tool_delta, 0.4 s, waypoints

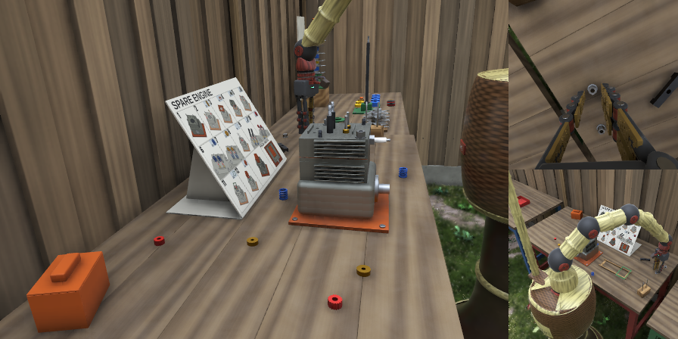R 176 337 1400, 0 100 -1, -66 -1 -75, 30. Base. Camera 381, -2 33 94, 100 7 0

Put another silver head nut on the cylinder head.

R505499520500500496500 B500500500
